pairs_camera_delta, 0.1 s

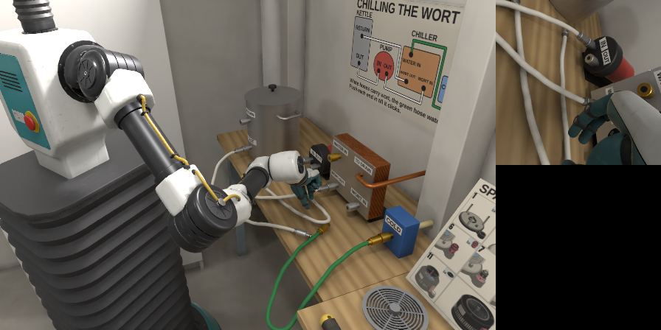R 177 106 1048, 36 81 46, 21 -56 80, 26, tips 15 27 124, 23 67 125, 6 68 125, -10 40 66, -21 39 60. Base. Camera 726, -5 -86 -51

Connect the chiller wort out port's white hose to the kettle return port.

position x=-10 y=+24 z=-20 rotation rx=+0.7 ry=+7.4 rz=+5.2 grip=+2 thumb thumb_x=+0 thumb_y=-1 thumb_z=+0 index index_x=+0 index_y=+0 index_z=+0 middle middle_x=+0 middle_y=+0 middle_z=+0 ring ring_x=+0 ring_y=+0 ring_z=+0 little little_x=+0 little_y=+0 little_z=+0 | base forward=+0 left=+0 turn_left=+0.0
